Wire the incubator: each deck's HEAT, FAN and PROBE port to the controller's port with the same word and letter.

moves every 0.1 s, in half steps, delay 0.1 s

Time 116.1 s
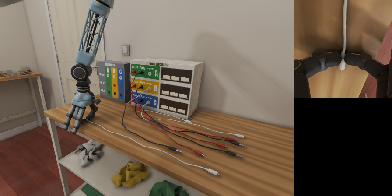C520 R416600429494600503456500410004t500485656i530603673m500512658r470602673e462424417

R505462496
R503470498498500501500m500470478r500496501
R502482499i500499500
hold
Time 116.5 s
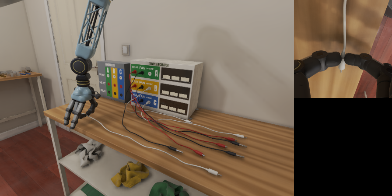C520 R417593429494600503456500410004t500485656i530608670m500512658r470596676e463417416

Ri500497501
Ri500495503
Ri500509494r500508497
Ri500519486r500517491
Ri500518487r500520488
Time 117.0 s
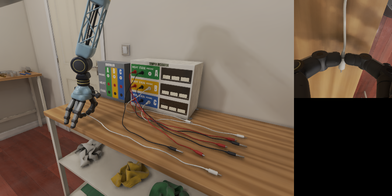C520 R417593429494600503456500410004t500485656i530608670m500512658r470598674e463416416

Ri500514488r500520487
Rr500515489
Ri500504496r500511491
Rr500507494
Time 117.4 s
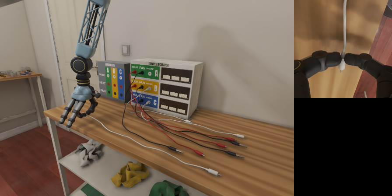C520 R417593429494600503456500410004t500485656i530625656m500512658r470621660e463416416

hold
hold
hold
R502474499
R506444501
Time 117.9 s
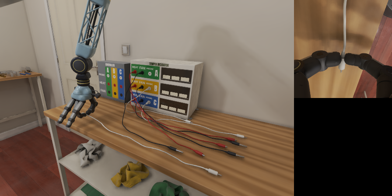C520 R417593429494600503456500410004t500485656i530626655m500512658r470627655e463416416

R519422506500512503500
R536416511496526505500e540422467
R558420517493538508500e575434456
R573428520493546508500e603452448
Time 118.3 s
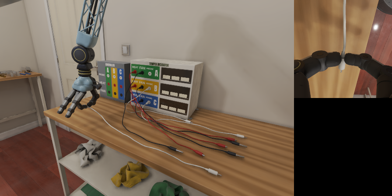C520 R420578430492600503448498414004t500485656i530626655m500512658r470626655e466402411

R584436519493554510500e607460442
R594440522492560513500e593456440
R598444524494564515500e594464435
R595448524496566515500e606478428
